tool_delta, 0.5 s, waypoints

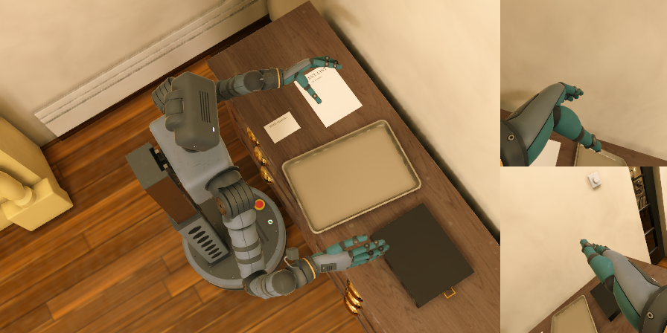R 69 1576 366, 36 36 86, 93 -14 -33, 30, tips 61 100 76, 26 140 101, 4 151 105, -17 141 102, -39 120 89. L 35 1665 834, 83 38 -42, -53 26 -81, 96, tips 15 12 123, 21 -106 124, 4 -106 125, -13 -107 122, -28 -104 102. Camera 1963, -11 94 33, 99 12 0

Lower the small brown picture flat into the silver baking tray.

R500500500500500500470t462446506i491413525m501393472r507400467l517419472 L500500500500500500500
